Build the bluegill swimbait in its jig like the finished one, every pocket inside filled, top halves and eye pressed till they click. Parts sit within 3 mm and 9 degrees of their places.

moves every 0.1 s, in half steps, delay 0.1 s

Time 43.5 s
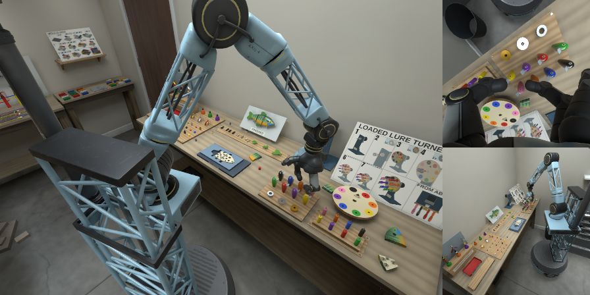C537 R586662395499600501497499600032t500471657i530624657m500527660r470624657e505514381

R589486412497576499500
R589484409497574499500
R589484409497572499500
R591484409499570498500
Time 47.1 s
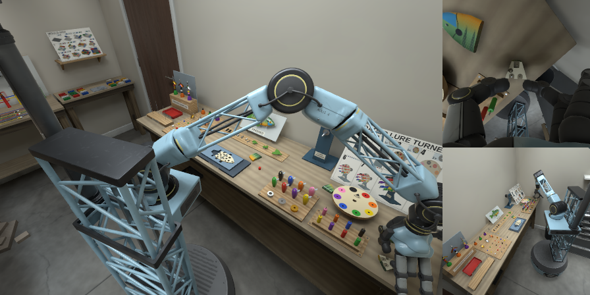C537 R636687334500600500490500401024t500475658i530624657m500522660r470622659e550562386

R500530500
R498512501500500500500
hold
R500500500
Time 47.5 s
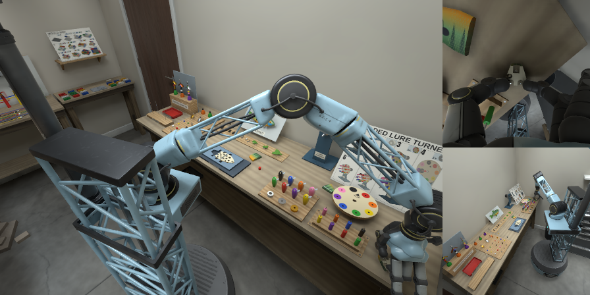C537 R636691334500600500489500401024t500475658i530624657m500522660r470622659e551564386

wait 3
Rm500501500
Rt500505500m500496500r500502498
Rt500506500m500495500
Rm500495500
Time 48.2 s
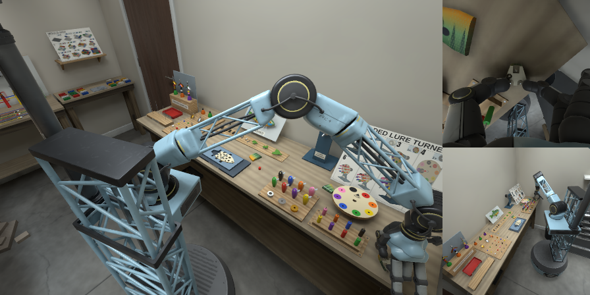C537 R636691334500600500489500401018t500478658i530624657m500520660r470621660e551564386

Rt500498500m500495500
Rt500500499i500499500m500497498
Rt500504497i500495504m500492495r500500499
Rt500504498i500493506m500496497r500498502
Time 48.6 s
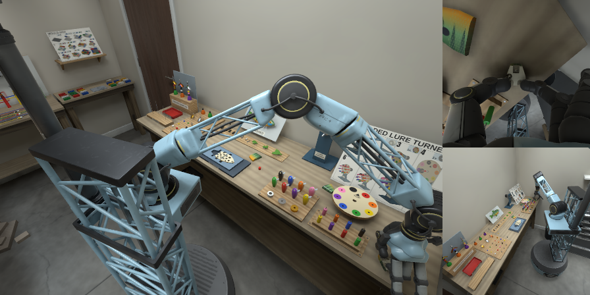C537 R636691334500600500489500401016t500478658i530622659m500518660r470620661e551564386

Rt500505498m500494498r500498502
R500486500i500492506m500493497r500499501
R500464500t500506498i500493505r500498501
R496434502t500506497i500493505m500491496r500497502
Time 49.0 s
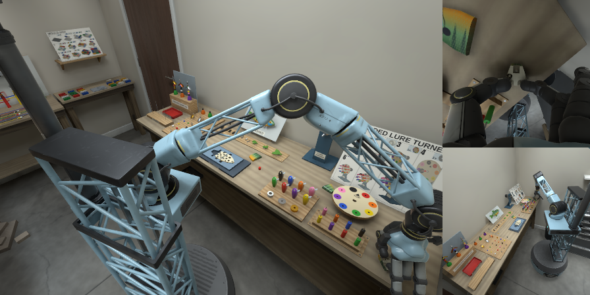C537 R636688334500600500489500401016t500479658i530614666m500518660r470616664e550563386

R494410506t500507497i500493505m500490496
R478408526500492500500i500494504m500489495r500494504
R447424557500482500500t500508496i500495503m500488494r500493505
R423446584500474500500i500496502m500487494r500493505
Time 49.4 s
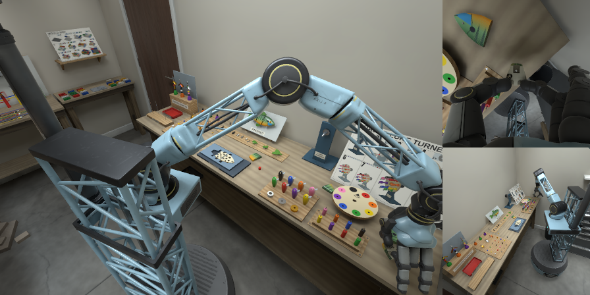C537 R631672339501600500495500400016t500479658i530606671m500518660r470611668e542550390

R411460595498468501500t500509495i500496502m500487493r500494504
R409474596499464503500i500495502m500486493
R410480598499460503500t500510495i500494503m500485492
R410484598501460502500i500494503r500497501
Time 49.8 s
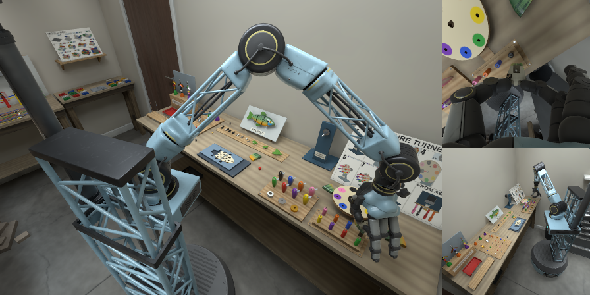C537 R614666358501600500519499402016t500479658i530600673m500518660r470605672e526532400

R408486599501456502500
R407490597501456502500i500496502r500496502
R408490599499454503500r500494503
R408492599499452503500
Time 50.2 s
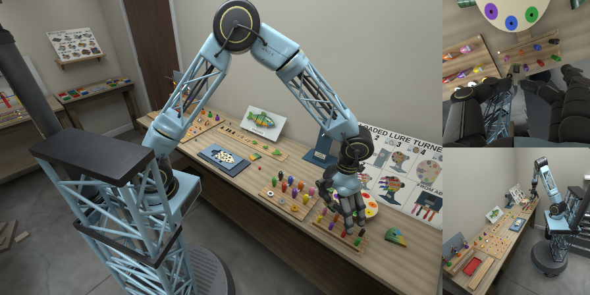C537 R595663378501600500548499412016t500479658i530596676m500518660r470600674e510520405

R410494598499450503500
R412496597501450502500r500497501
R412498597501450502500
R409498596501448502500
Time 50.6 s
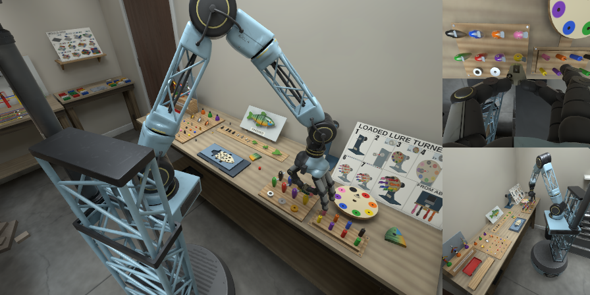C537 R577662398501600499575499434016t500479658i530595676m500518660r470595676e495511408

R409500596501448502500
R409502596501448502500
R409504596501448502500
R411504595499448503500
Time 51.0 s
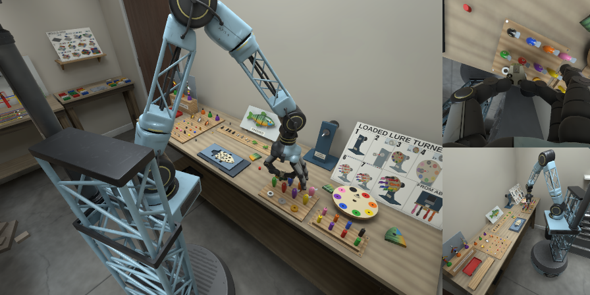C537 R559663417501600500594499466016t500479658i530595676m500518660r470595676e483506409

R411504595501448502500
R410506598501450502500
R411508595501450502500
R411510595501452502500
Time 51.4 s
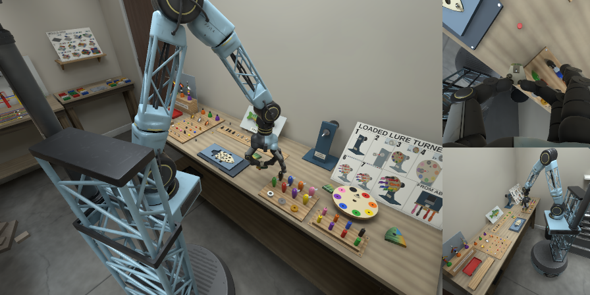C537 R540664437501600499600499502016t500479658i530595676m500518660r470595676e474504411

R411512595501452502500
R410512598501454502500
R409514596501454502500
R409516596501456502500
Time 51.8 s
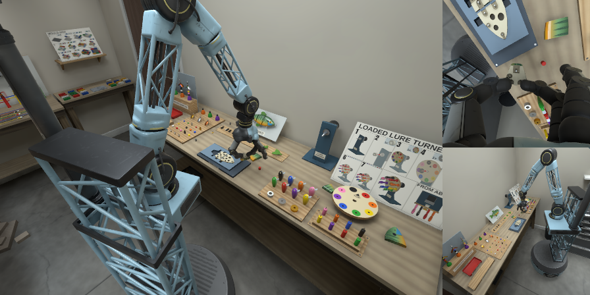C537 R522667456501600499594500534016t500479658i530595676m500518660r470595676e469503416

R411518595501458502500
R412524597501462502500
R412528597501464502500
R416532592503468501500
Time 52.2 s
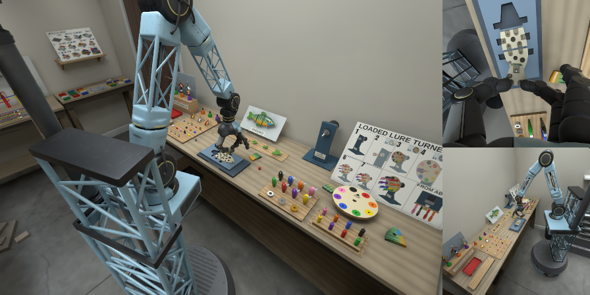C537 R504671476501600499581500559016t500479658i530595676m500518660r470595676e466506425

R422536582503472501500
R438542566503478501500
R459548546501486502500
R479538523501494502500
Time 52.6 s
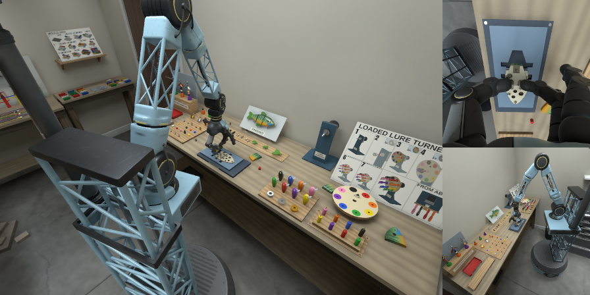C537 R491680490501600499570500571016t500479658i530595676m500518660r470595676e465511438

R491520509
hold
hold
hold
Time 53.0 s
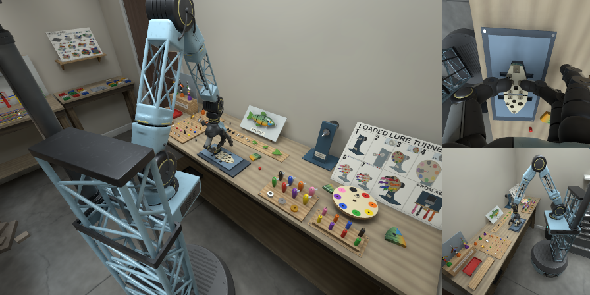C537 R490682491500600500570500572016t500479658i530595676m500518660r470595676e466512440

hold
hold
R502506499502500504500
R503512501507502508500
R503516501508502510500
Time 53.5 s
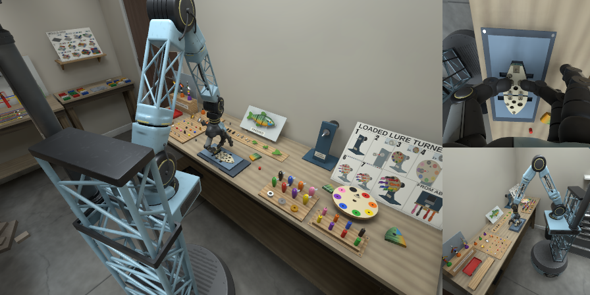C537 R490683491498600502570500571016t500479658i530595676m500518660r470595676e468513440

R502514499508502510500
R497512499
R500508500502500504500
R501506497
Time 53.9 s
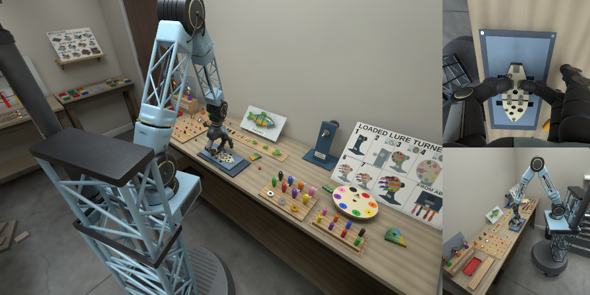C537 R490686491494600505570501571016t500479658i530595676m500518660r470595676e474514439

R503506496
R501510497496500497500
R500514500494500494500
R498518501491500491500
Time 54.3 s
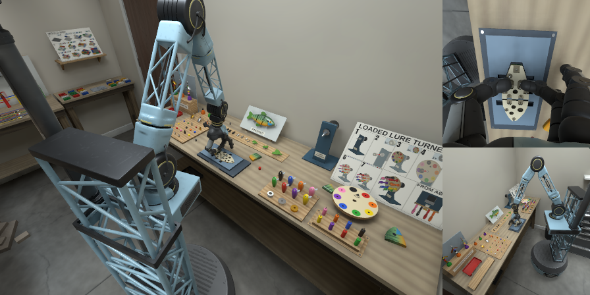C537 R490686491495600503570501571016t500479658i530595676m500518660r470595676e472514440

R498522501491500491500
hold
hold
hold
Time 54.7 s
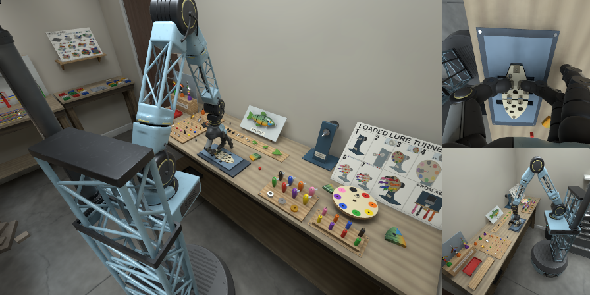C537 R490686491499600499571501571016t500478657i530595676m500518659r470595676e467515444

R501506497
R501494497
R501494497504500507500
R499498498509502513500e539496479
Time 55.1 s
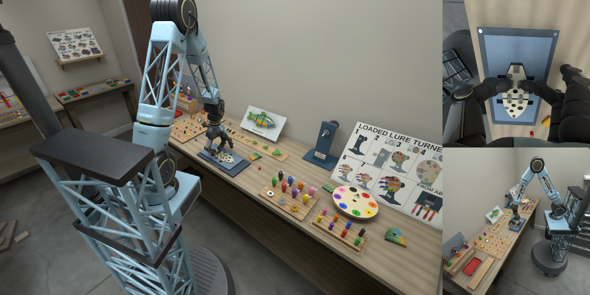C537 R490685491498600500570502571016t500479658i530595676m500518660r470595676e468514442

R502502499514502517500e550500475
R502502499514502517500e550502475
R502502499511500512500
hold
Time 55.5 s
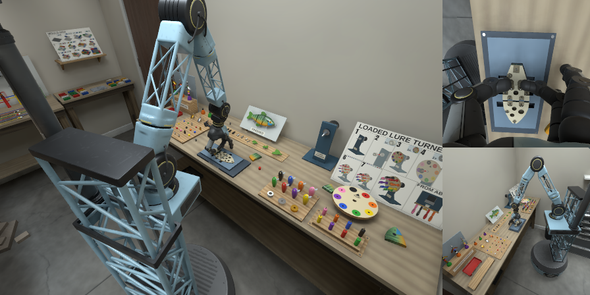C537 R490685491488599508571503570016t500479658i530595676m500518660r470595676e477514437

R498506501501500502500
R498510501
R502510499
R503510496
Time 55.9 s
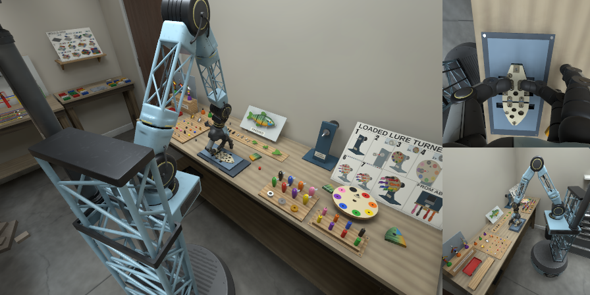C537 R490686491487599509571503570016t500479658i530595676m500518660r470595676e478514437

R501514497496500497500
R499518498493500495500
R498522501491500491500
R498526501491500491500
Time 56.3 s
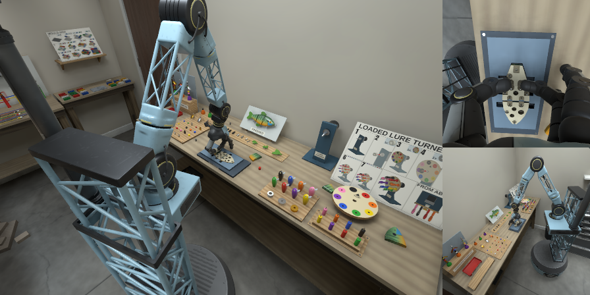C537 R490686491490599505571503570016t500478657i530595676m500518659r470595676e474514440

R498526501
R500524500496500497500
hold
hold
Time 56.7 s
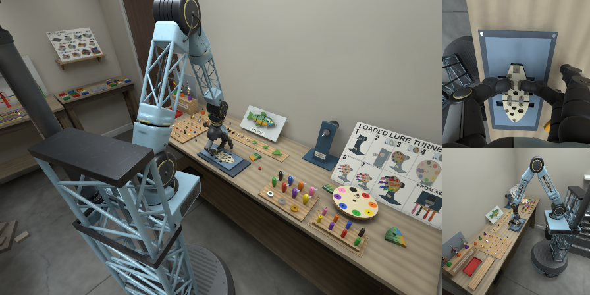C537 R490686491494600503571503570017t500478657i530595676m500518658r470595676e470515443

hold
R501510497
R501498497502500504500
R501498497506500511500e528498485
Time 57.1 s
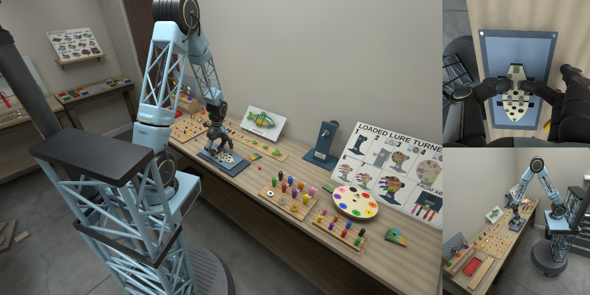C537 R490686491493600503571503570016t500479658i530595676m500518659r470595676e470514442

R501502497511500517500
R502504499513500520500e565506473
R502504499510500515500
hold
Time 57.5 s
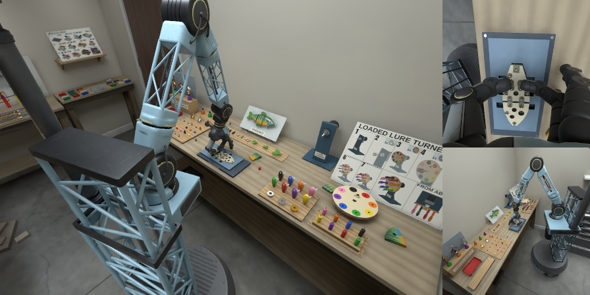C537 R490685491483598510571505571016t500479659i530595676m500518659r470595676e479515437

R498508501
R500512500
hold
R501514497
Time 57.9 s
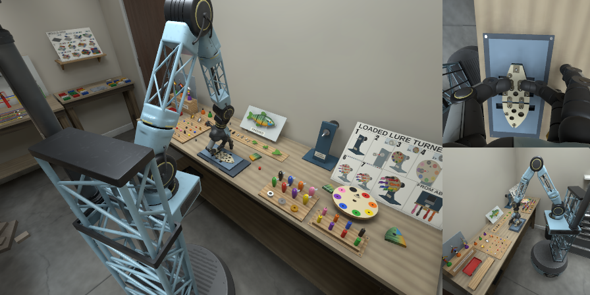C537 R490686491483598511571505571016t500478658i530595676m500518659r470595676e480515436

R501518497495500498500
R499520498493500495500
R496522502491500491500
R498524501491500491500
